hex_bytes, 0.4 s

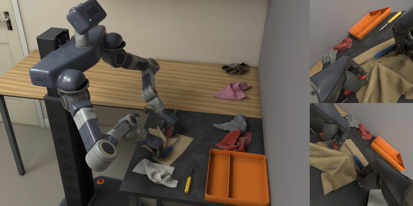R -12 1113 1297, 3 100 9, 100 -3 -2, 0, tips 22 49 122, 22 62 128, 5 38 120, -12 47 121, -28 49 109. L 59 1112 1442, 1 100 -8, -92 4 39, 10, tips 15 -31 125, 22 -56 127, 3 -56 126, -12 -54 121, -28 -49 110. Base. Camera 1129, -1 54 84, 100 1 0

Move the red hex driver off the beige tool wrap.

800800800800800800FFF8008008008008008008008008008008008008008008007CD7F87B7800800800FFF8008008008008008008008008007F98117F7800800800800800800
